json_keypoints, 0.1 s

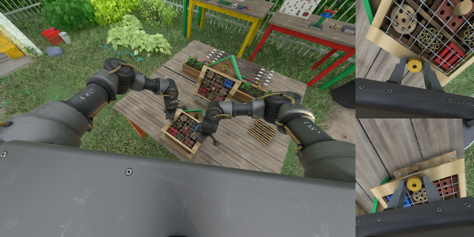R 384 -114 116, 0 0 -100, -80 60 0, 38. L 506 96 117, 0 0 -100, -99 11 0, 38. Base. Camera 115 8 847, 48 6 -88, 12 -99 0
{"right": {"points": [384.0, -114.2, 235.7, 407.5, -131.6, 115.7, 360.9, -96.9, 115.7]}, "left": {"points": [506.3, 95.7, 237.0, 477.3, 99.5, 117.1, 534.9, 93.0, 117.0]}, "base": [0.0, 0.0, 0.000]}

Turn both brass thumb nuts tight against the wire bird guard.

{"right": {"points": [384.4, -115.3, 236.6, 413.2, -119.6, 116.6, 355.8, -110.8, 116.5]}, "left": {"points": [506.8, 95.9, 236.9, 479.5, 85.2, 116.9, 533.1, 107.4, 116.8]}, "base": [-0.1, 0.0, 0.000]}
